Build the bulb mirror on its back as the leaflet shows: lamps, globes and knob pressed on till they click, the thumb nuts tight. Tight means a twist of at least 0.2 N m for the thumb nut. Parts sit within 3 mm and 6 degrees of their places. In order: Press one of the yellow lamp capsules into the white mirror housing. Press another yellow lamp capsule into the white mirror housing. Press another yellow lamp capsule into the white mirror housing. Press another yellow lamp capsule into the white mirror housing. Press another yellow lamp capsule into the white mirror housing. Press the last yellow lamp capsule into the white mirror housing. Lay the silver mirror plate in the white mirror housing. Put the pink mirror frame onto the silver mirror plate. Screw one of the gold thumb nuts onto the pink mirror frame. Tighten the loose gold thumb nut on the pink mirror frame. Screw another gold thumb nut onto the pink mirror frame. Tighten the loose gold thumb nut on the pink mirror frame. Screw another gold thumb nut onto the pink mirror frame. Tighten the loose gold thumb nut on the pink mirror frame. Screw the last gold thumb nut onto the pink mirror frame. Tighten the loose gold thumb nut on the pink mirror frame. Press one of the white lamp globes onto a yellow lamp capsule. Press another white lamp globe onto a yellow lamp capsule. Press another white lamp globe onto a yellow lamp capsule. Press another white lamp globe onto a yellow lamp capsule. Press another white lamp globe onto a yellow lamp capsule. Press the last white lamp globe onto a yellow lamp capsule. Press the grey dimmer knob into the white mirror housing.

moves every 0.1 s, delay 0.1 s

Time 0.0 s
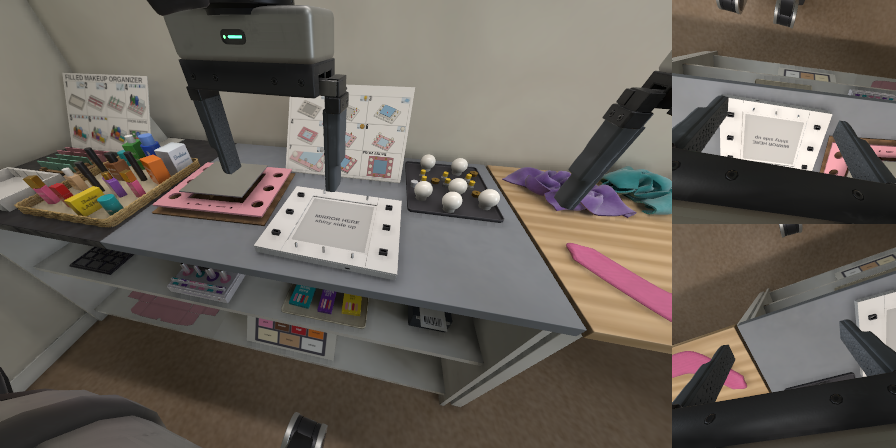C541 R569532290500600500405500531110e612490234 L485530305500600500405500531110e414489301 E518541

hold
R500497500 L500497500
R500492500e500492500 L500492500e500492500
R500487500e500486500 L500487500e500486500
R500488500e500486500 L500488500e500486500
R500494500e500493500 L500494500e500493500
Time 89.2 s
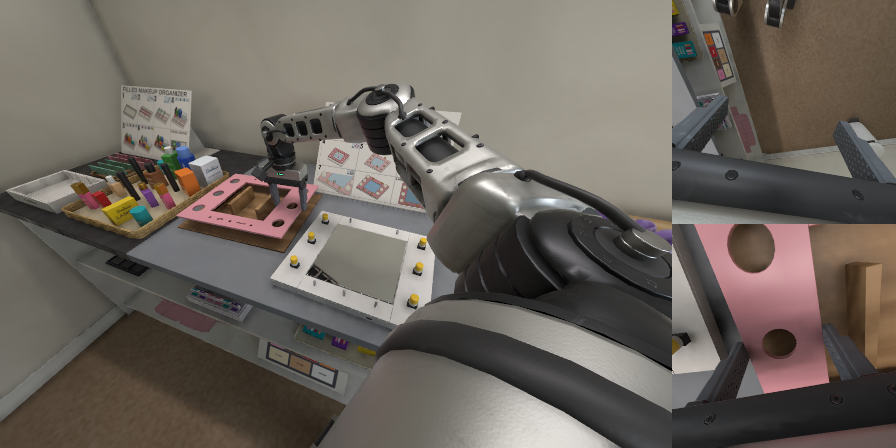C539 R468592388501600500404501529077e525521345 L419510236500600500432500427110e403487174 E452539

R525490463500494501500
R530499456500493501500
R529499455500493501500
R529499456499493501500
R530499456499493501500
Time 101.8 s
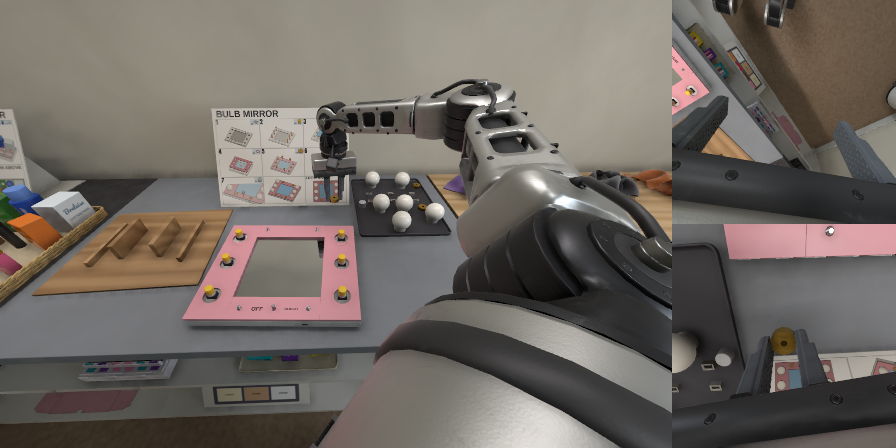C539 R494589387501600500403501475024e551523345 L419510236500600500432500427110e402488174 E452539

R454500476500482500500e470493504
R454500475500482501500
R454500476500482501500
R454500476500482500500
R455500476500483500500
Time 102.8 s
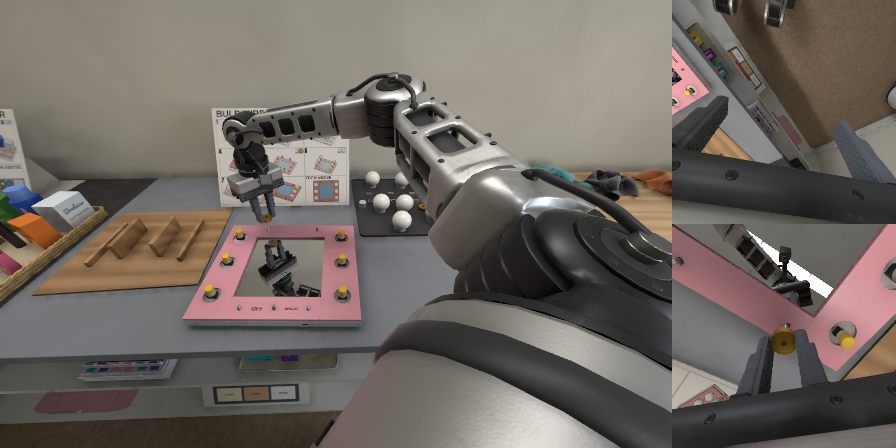C539 R454589366500600500430500428024e522521345 L419510236500600500432500427110e402487174 E452539

hold
hold
R500503501500495500500
R501507501500491500500e498500500
R501510500500490500500
R500510499500491500500
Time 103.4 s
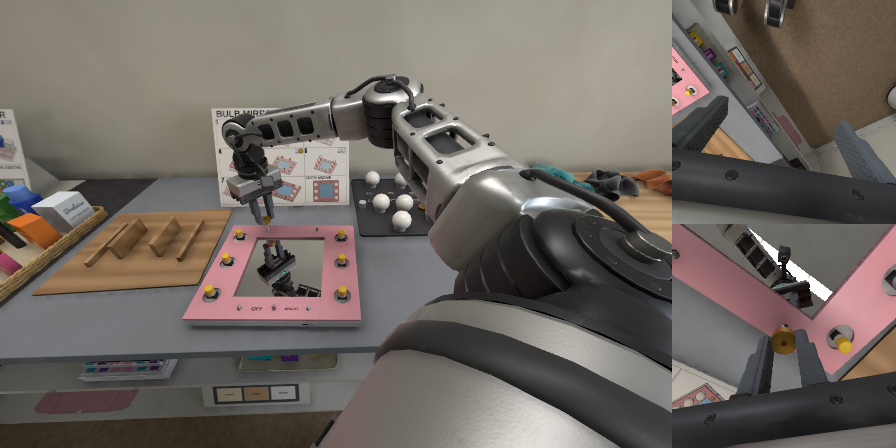C539 R455591366500600500436500423024e522521345 L419510236500600500432500427110e402487174 E452539

R500510500
R500508500500498500500
R500505500
hold
hold
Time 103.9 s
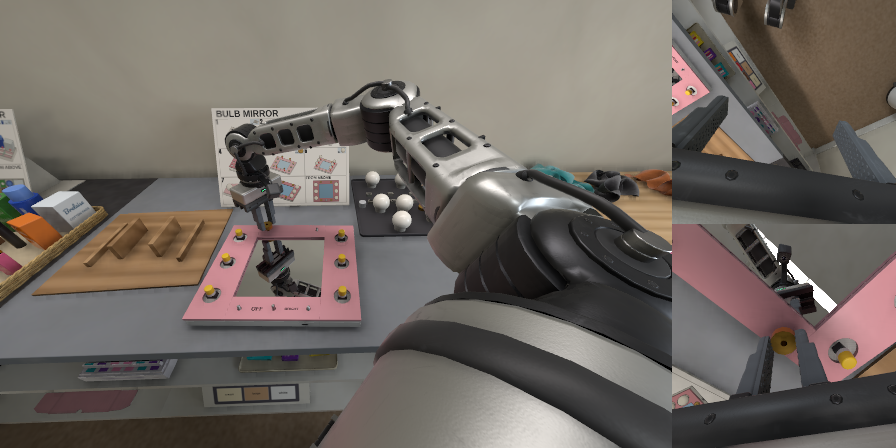C539 R455595366500600500442500419024e521523345 L419510236500600500432500427110e402487174 E452539

hold
R500499500500524500500
R500499500500547500500
R500499500500557500500
R500499500500557500500e498494499
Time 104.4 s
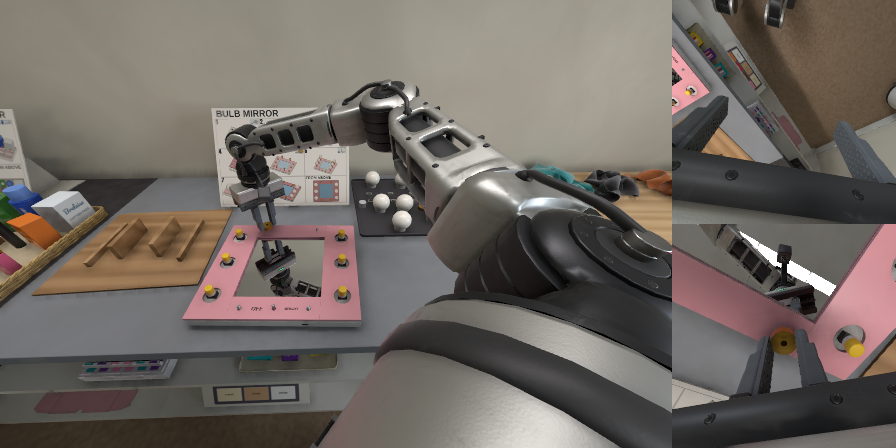C539 R455595366500600500413500451024e521523345 L419510236500600500432500427110e402487174 E452539

R500499500500557500500
R500499499500557500500
R500499499500558500500
R500499499500558499500
R500499500500558499500e497494498
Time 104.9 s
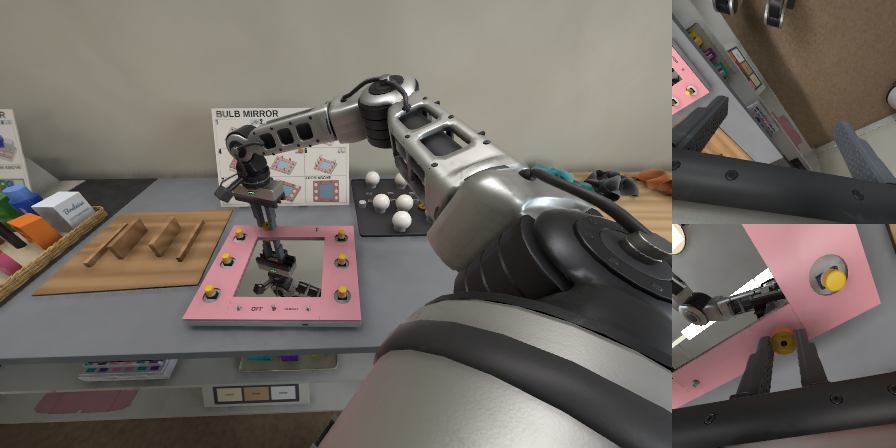C539 R455596366500600500415500552024e521521344 L419510236500600500432500427110e402488174 E452539

R500498500500557500500
R500498500500557500500
R500498500500558500500
R499498500500558500500
R499498500500557499500
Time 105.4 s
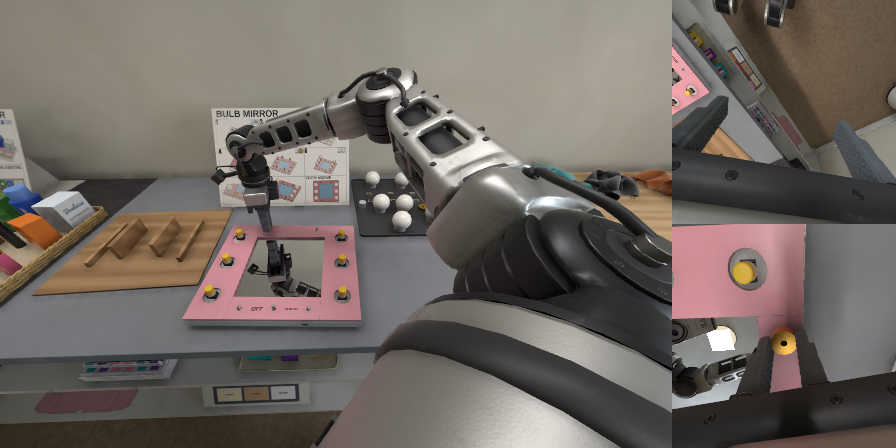C539 R455596366500600500503500600024e520519344 L419510236500600500432500427110e402488174 E452539

R499498500501557500500
R500498500501558500500
R500498500501558500500e501502501
R500498500500558500500
R500498500500558500500
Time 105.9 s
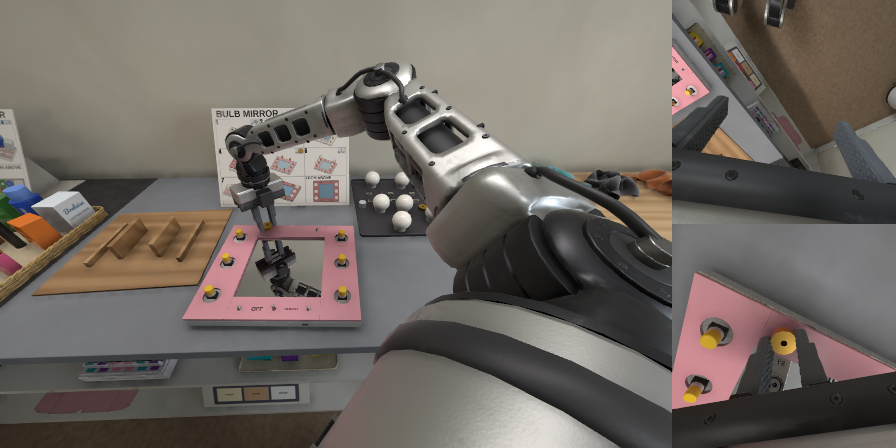C539 R455596366500600499593500536024e520518344 L419510236500600500432500427110e402488174 E452539

R500498500500557499500
R500498500500557499500e500504501
R500498500501558499500
R500498500501558500500
R500498500500557500500
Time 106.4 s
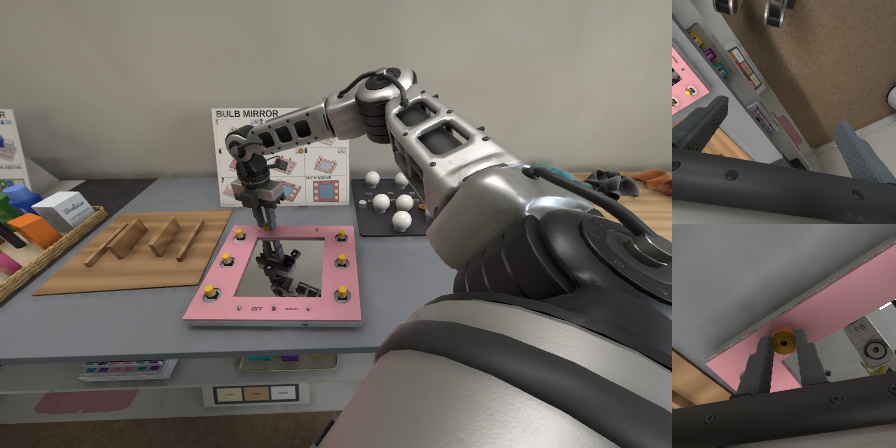C539 R455596366500600500584500445024e520519344 L419510236500600500432500427110e402488174 E452539

R500498500500557500500e501500500
R500498500500554500500
R500498500500534500500
R500498500500513499500
hold
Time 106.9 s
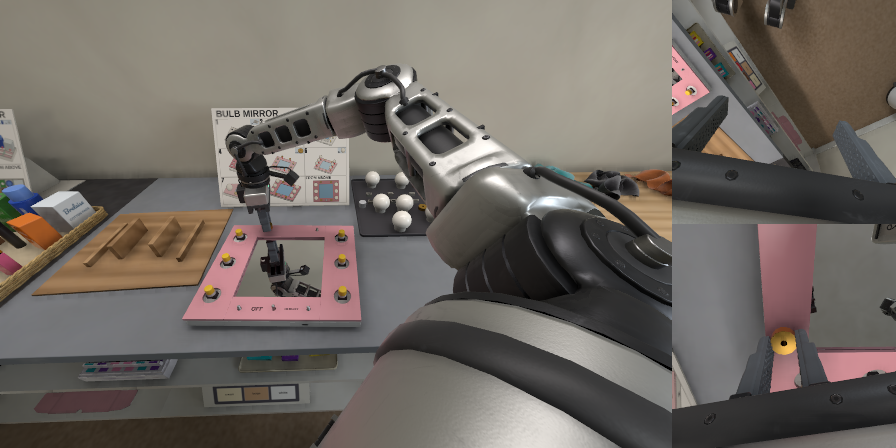C539 R455596366500600500517500401024e519518344 L419510236500600500432500427110e402488174 E452539

hold
R500500500
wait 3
R500500500500500500511
hold
hold
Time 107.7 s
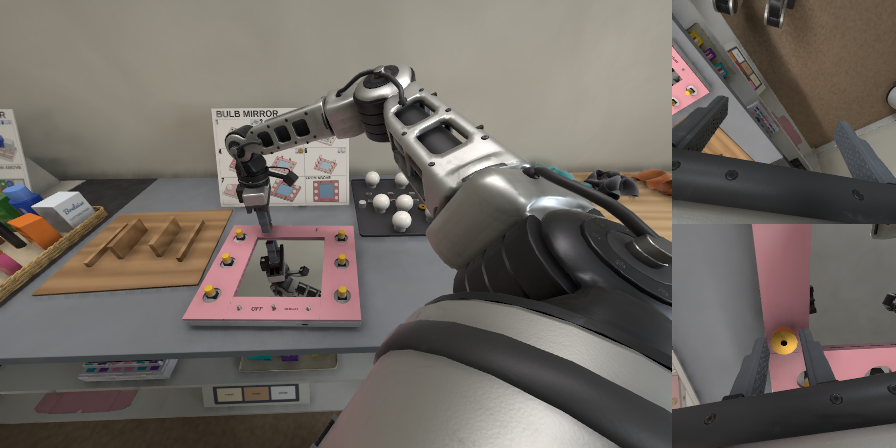C539 R454596366500600500516500401035e519518344 L419510236500600500432500427110e402488174 E452539

hold
R500500500500498500500
R500500500500481500500
R501499500500459500500
R501500500500446500500
R500500499500443500500
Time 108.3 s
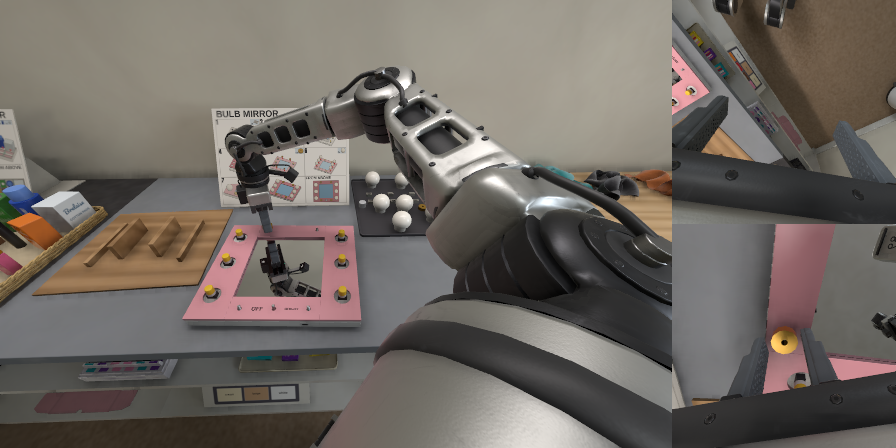C539 R455595366500600500561500421035e520520344 L419510236500600500432500427110e402488174 E452539

R500501499500442500500
R500500500500442500500
R500501501499443500500
R500501501499443500500e500502500
R500501500500443500500
